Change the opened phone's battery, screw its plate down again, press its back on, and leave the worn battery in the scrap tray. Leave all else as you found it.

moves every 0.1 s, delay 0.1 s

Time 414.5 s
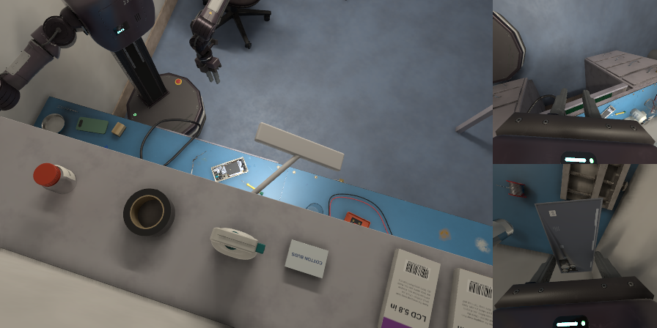C573 R246822315479598498507500400076e283748386 L461833450523592468581464454030e485754533

hold
hold
hold
hold
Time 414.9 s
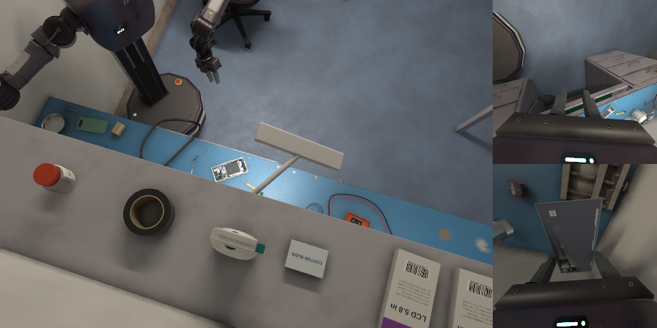C573 R246822315479598498507500400076e283748386 L461833450523592468581464454030e485754533

hold
hold
hold
hold
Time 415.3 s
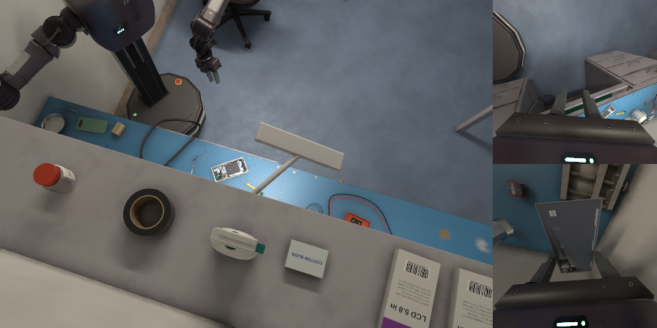C573 R246822315479598498507500400076e283748386 L461833450523592468581464454030e485754533

R506496506e489492507
R514495511499500499500
R523495520500500498500e475480521
R529493524500500498500e477482523 Le500503498
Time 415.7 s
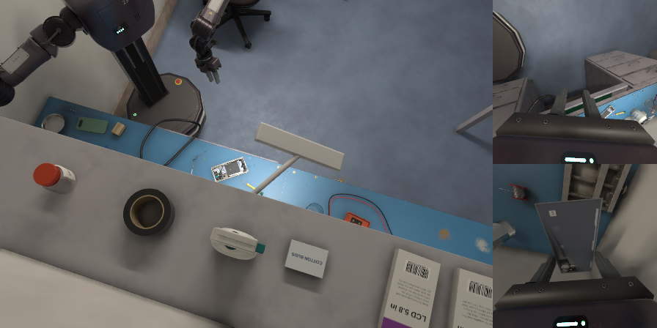C573 R251821319480598498507499400076e276742392 L461833450523592468581464454030e485754533

R535492527500500498500 L501499501
R544491531500500496500
R547492535501500496500e488475521
R548492535501500497500e495468516
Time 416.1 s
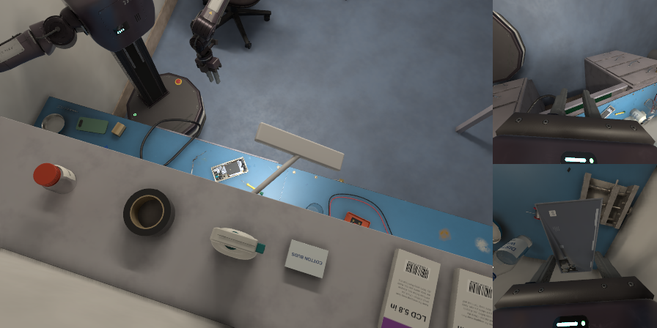C573 R266818330483599498507499400076e267732403 L461833449523592468581464454030e485754533

R549494534500500497500e500467512
R549496533500500496500e503469510
R549498533500499496500e504475508
R549501534500499496500e502488505
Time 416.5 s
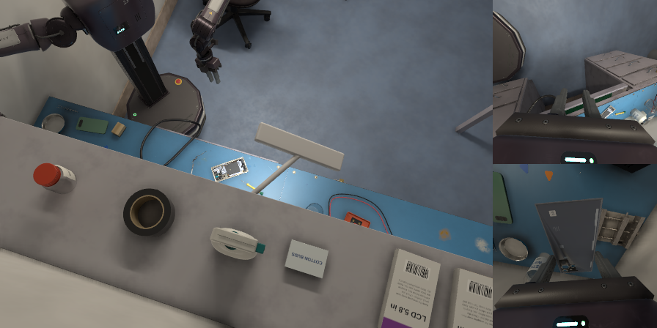C573 R289817347488599499507500400076e268718409 L461833450523592468581464454030e485754533

R549504533500500496500
R548507532500500496500
R547509533500499496500
R547512533500499497500
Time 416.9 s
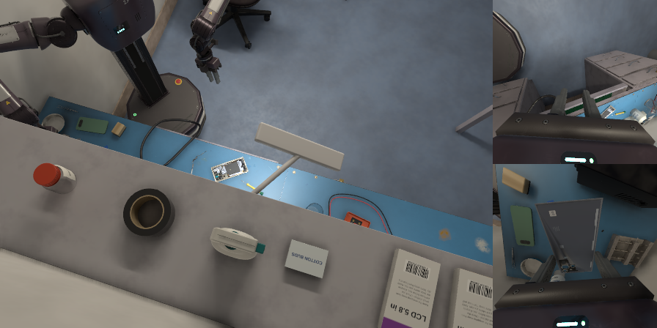C573 R308819360492600499507499400076e267719409 L461833449523592468581464454030e485754533

R546515533500500497500
R545517532501500497500
R543518531501500497500
R540518529500500497500
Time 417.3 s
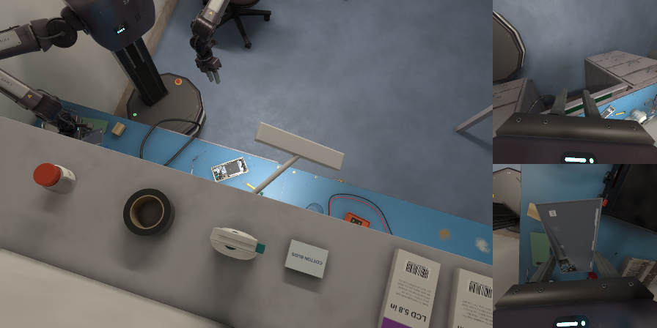C573 R330828376497600500507500400076e270728401 L461833450523592468581464454030e485754533

R533516525500500497500
R523511518
R513506510
R505502505500500499500
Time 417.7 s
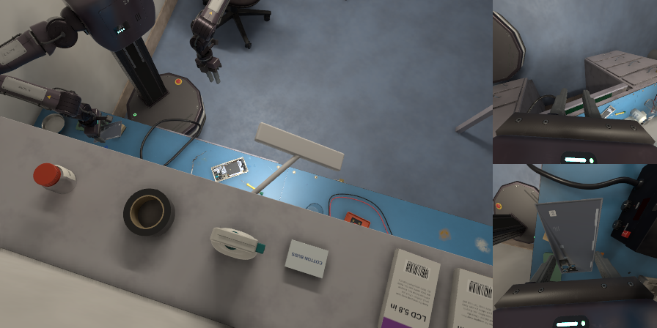C573 R341833384499600500507500400076e274738395 L461833449523592468581464454030e485754533

R501500502
hold
hold
hold
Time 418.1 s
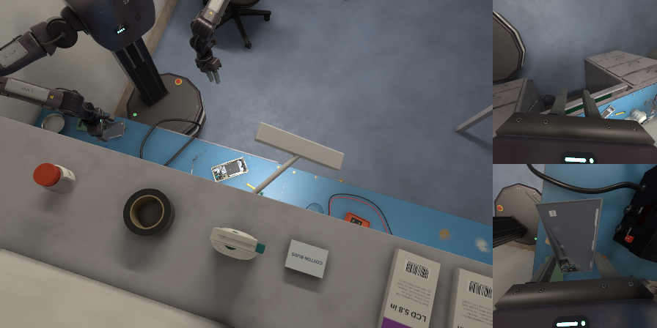C573 R341833384500600500507500400076e274738395 L461833450523592468581464454030e485754533

hold
R499499500
hold
R499500500
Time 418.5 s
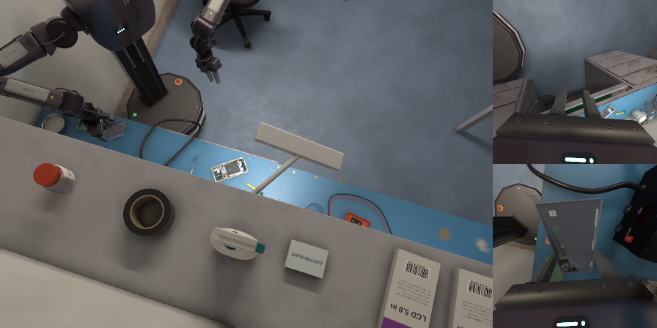C573 R341833384500600500507500400076e273737395 L461833450523592468581464454030e485754533

hold
hold
hold
B500501499
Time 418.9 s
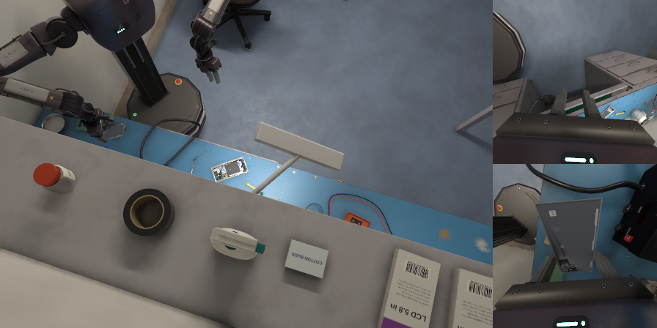C573 R341833384500600500507500400076e273738395 L461833450523592468581464454030e485754533

B502504496
B505509491
B509516484
B512522478
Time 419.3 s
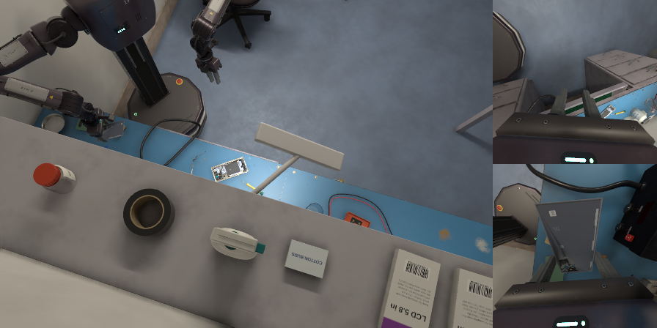C573 R342834385500600500504500400076e275738398 L464833448522592467580464452030e490754531

B516527472
B519533467
B521537462
B524541457
